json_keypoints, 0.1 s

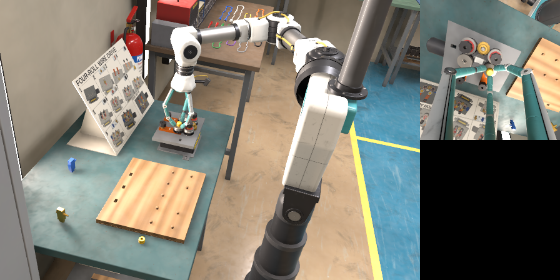R 454 -310 112, 0 0 -100, 5 100 0, 21, tips 0 -17 199, 14 9 199, -15 9 200. Camera 86 879 918, 17 -80 -57, -95 -29 12
{"arm": {"points": [454.4, -309.9, 232.3, 453.2, -330.5, 112.3, 455.4, -289.1, 112.3], "thumb": [0.0, -16.9, 198.9], "index": [14.2, 8.8, 199.4], "middle": [-15.4, 8.8, 199.7]}}

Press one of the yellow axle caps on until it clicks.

{"arm": {"points": [454.7, -310.4, 234.0, 453.5, -331.8, 113.9, 455.8, -288.7, 114.0], "thumb": [0.0, -17.9, 199.9], "index": [15.1, 9.2, 199.3], "middle": [-15.8, 8.9, 199.7]}}
